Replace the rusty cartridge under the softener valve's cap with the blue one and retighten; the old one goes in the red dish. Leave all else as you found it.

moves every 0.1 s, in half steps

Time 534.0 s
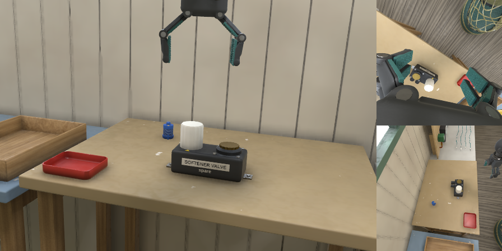C515 R508521436500600500400500499112e437423347

hold
B505500500
B518500500
B533500500
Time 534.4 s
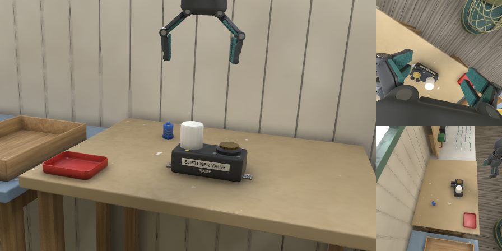C515 R507520440500600500400500499112e437423351

B544500500
B549500500
B545500500
B535500500
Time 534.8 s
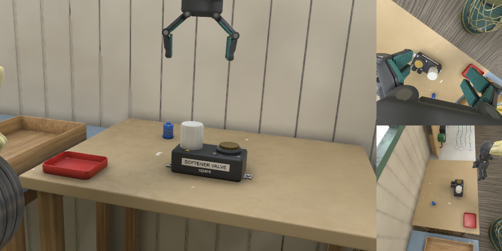C515 R507521461500600499400500499112e437423370

B519500500
hold
hold
hold
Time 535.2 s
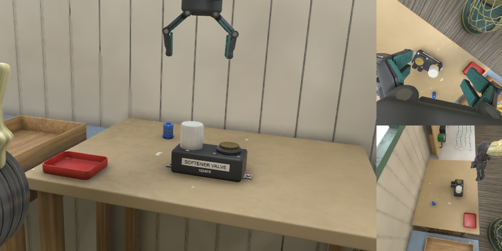C515 R507521463500600500400500499112e437423375

hold
hold
hold
R499498498
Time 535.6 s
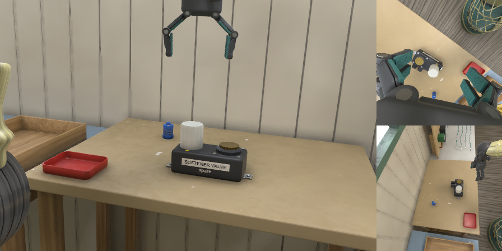C515 R507521463500600500400500499112e437423375

hold
hold
R499504506500514500500e470508527
R498510511500532500500e441520556
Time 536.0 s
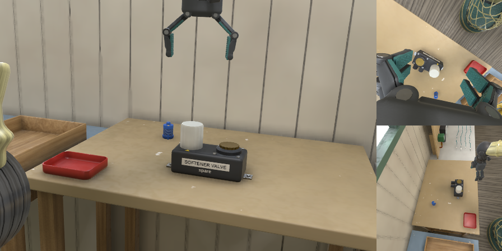C515 R507522464499600500400499506112e435424377

R495520525500556500500e434528573
R497526531500578500497e437536583
R499530532500592500500e439542589
R497532536500596500496e439548589
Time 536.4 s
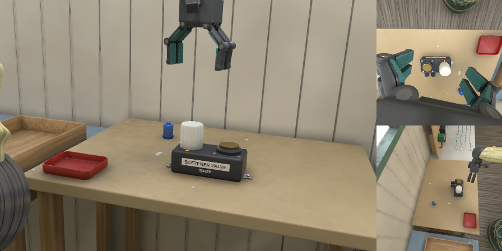C515 R507527470499600500421499561108e422431394

R496532537500596500500e456544575
R496530534500592500500e478532553
R500528532502590499500e497520536
R499528532502588499500e510510522
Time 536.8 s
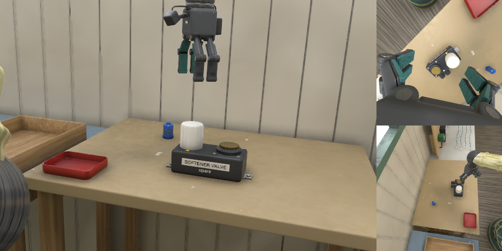C515 R507534478500600500478500598107e416439407

R497528531500586500497e507514524
R497528531500584500500e502518528
R497530531502584499500e499520532
R497530531503586501500e506514527
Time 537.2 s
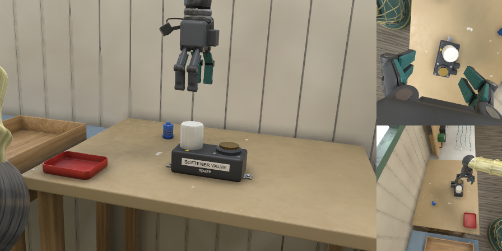C515 R506540485500600500541500591104e417443413

R498532530503586501497e499522534
R499536532500588500500e500526536
R498540533500588500500e490536543
R497546531502582499500e495530539
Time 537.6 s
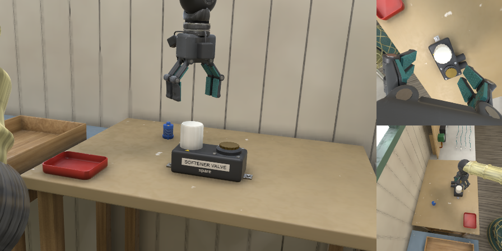C515 R506548491500600500588500547101e416448421

R496554527502574499500e497530538
R498550516501552502500e508518526
R500542507500522500500e523500506
R500524500e524490493
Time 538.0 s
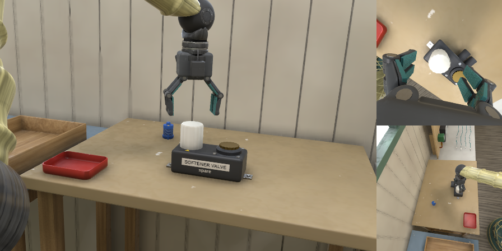C515 R506558495500600500598500519101e418452427

R499506498502500499500
hold
hold
R502512499500500500497
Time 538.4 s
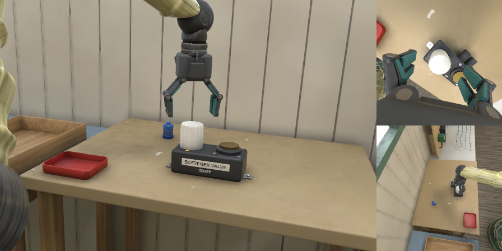C515 R506559495501600500598499519101e419451426

R503526498500500500483
R502540499
R502546499500500500486
R502540499
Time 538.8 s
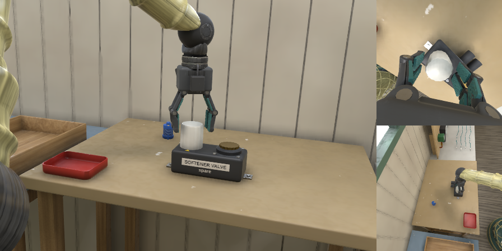C515 R506567494501600500598499519073e421453429

R500530500
R498514501
R497504499
hold
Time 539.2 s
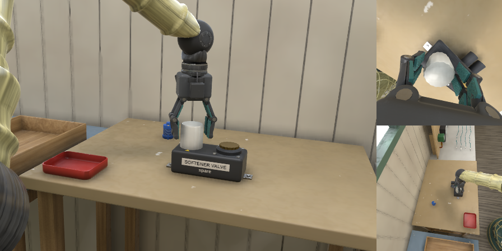C515 R506570495501600500598499519073e422455430

R499500498500500500460
R500500500500500500460
R500498500500500500460
R500498500500500500490
R500498500500500500490
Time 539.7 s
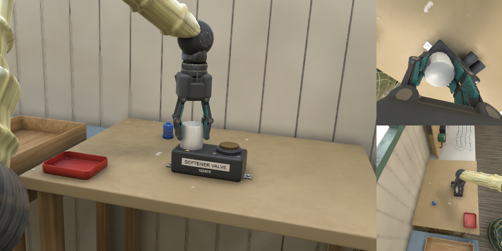C515 R506570494501600500598499519055e422455430

R500498500500500500490
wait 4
R500498500500468500500
R500498500500434500500
R502498499500408500500
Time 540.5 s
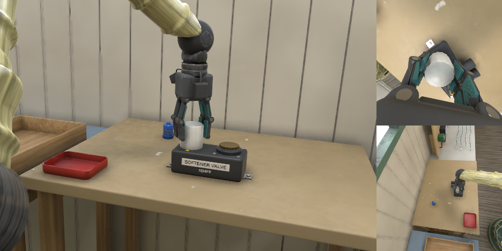C515 R506570494500600500588499548055e426452428

R502496499500394500500
R502496499500388500500
R502496499500388500500
R500494500501388502500
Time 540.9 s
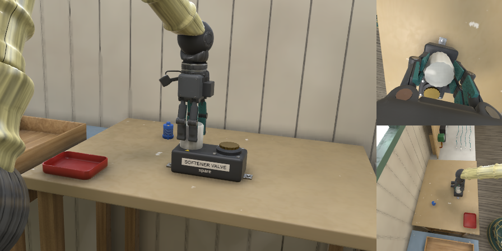C515 R506570494501600500524500597055e442444419

R502494499501390502500
R503494501498390501500
R503494501498388501500
R502492499501390502500
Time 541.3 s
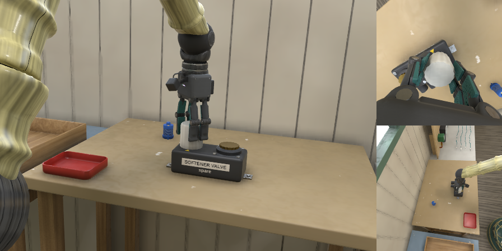C515 R506570494500600500444500583055e462440410

R502492499500390500500
R502492499500390500500
R502492499500390500500
R502490499500390500500
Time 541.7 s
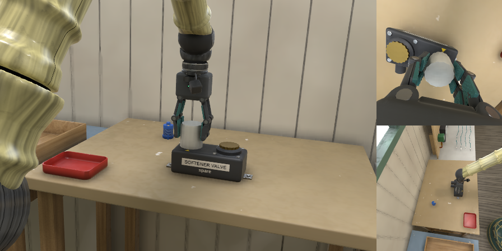C515 R506570495500600500401500515055e481440402

R502490499500388500500
R502490499500390500500
R502490499500390500500e600534467
R503490498500388500500
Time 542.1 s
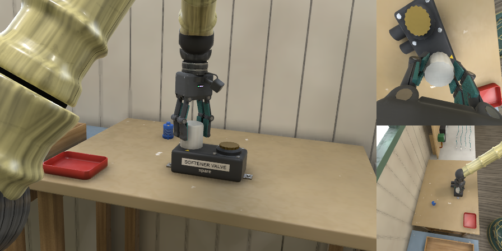C515 R506570495500600499423500437055e501446395

R503488498500388500500
R503488498500390500500
R503488498500388500500
R503488498500388500500
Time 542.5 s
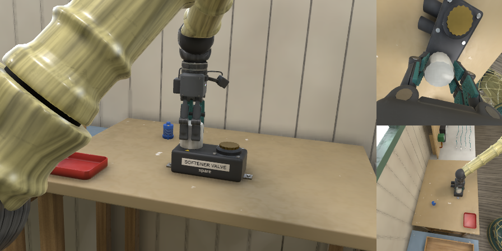C515 R506570495501600500495500400055e519455390

R503488498500390500500e575558479
R503488498500390500500e572560481
R503486498500388500500e564560484
R503486498500390500500e554556488
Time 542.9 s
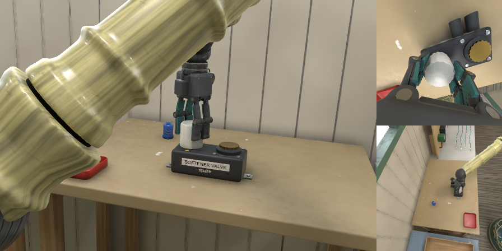C515 R506570495501600500570500429055e534468386

R503486498500390500500e550554488
R503486498500390500500e545552492
R503486498500392500500e545556492
R503486498500402500500e559584494
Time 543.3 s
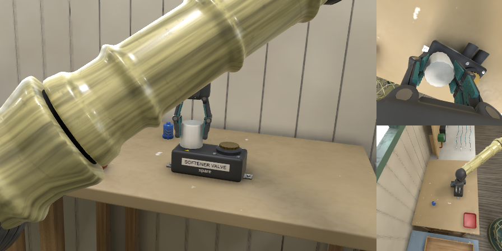C515 R506570495501600500600499502055e544480385

R503486498500420500500e564604495
R505486497500454500500e543574495
R505486497500484500500
R503486498500498500500
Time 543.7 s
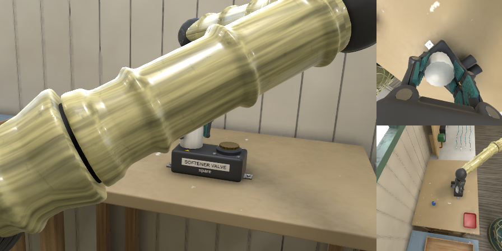C515 R506570495500600500595500531055e552495385

hold
R505486497500502500518
hold
hold
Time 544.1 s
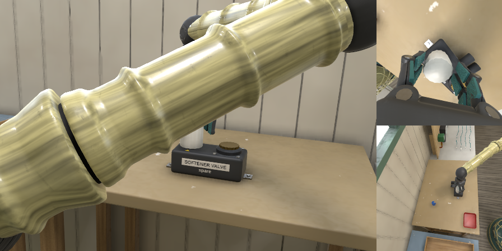C515 R507568494500600501595500530073e553494384

hold
R496502501500504500500
R496500501500532500500
R497500499500564500500
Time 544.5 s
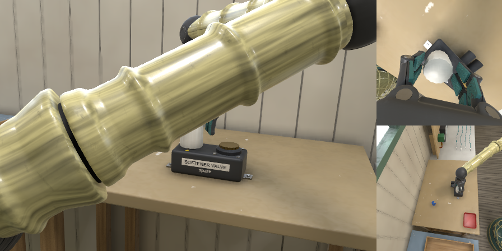C515 R507568495500600501599500514073e552494384

R497498499500588500500e487474502
R499498498500600500500
R501500497498604501500
R500500500500606500500e479468502
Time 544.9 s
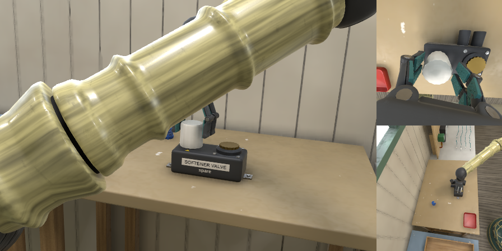C515 R507569494500600500583500444073e548487385

R498498501500610500500
R497500499500612500500
R497498499500612500500e466452503
R497498499500610500500
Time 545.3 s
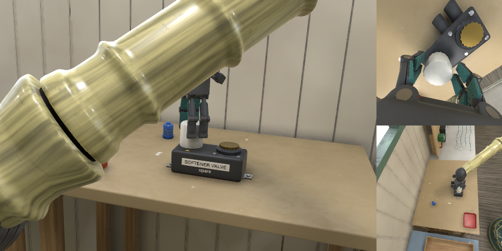C515 R506569495500600500515500401073e542478385

R500498500500610500500e462452504
R500498500500612500500
R497498499500612500500e452448508
R497498499500612500500
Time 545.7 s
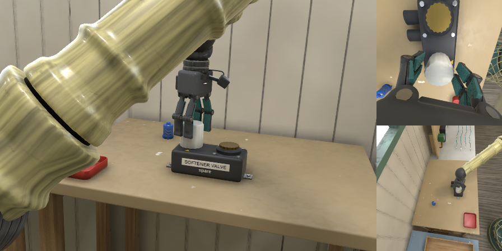C515 R506569495500600500437500422073e533467386

R499500498500610500500
R500500500500610500500e436448512
R498498501500610500500
R498498501500612500500
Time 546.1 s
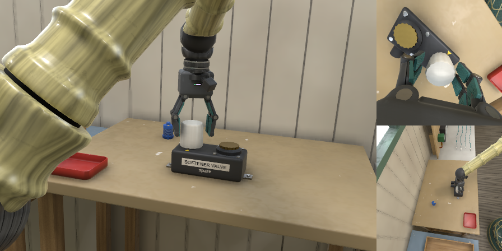C515 R507569495500600500400500494073e519455389

R497498499500612500500e422450521
R497500499500612500500
R500500500500612500500
R498500501500612500500e411464526
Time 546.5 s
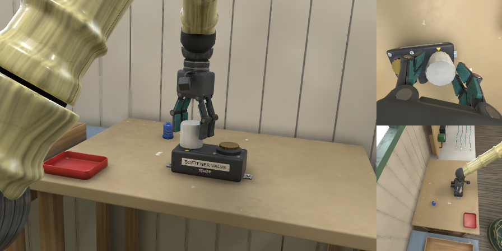C515 R507569495499600500429500570073e501445395

R497498499500610500500
R499500498500610500500
R500500500500610500500
R498500501500612500500e405486535
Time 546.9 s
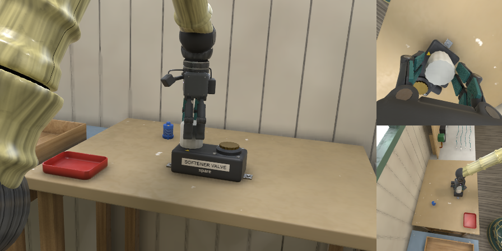C515 R506569494499600500504500600073e481440402

R498500501500610500500
R500500500500610500500
R498500501500610500500e406502539
R497500499500608500500
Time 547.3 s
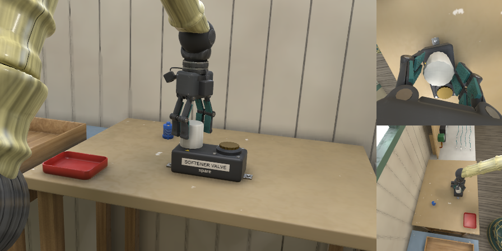C515 R506569495500600500576500565073e461439410

R501502497500600500500
R500502500500584500460
R498500501500554500460
R500498500500520500460
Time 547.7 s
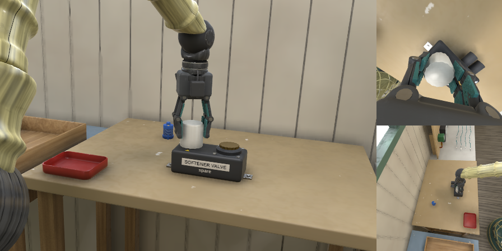C515 R506569495500600500598500518055e446442417

R502500499501502497490
R502500499501498497490
R502500499500498500490
Re505498497
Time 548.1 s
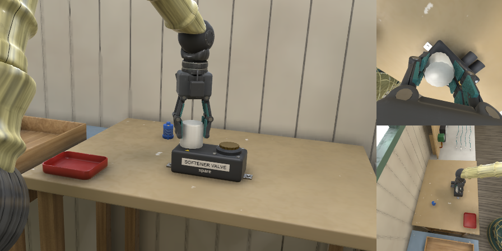C515 R506569495500600501598500518055e445442417

hold
hold
hold
hold
R502498499499468498500
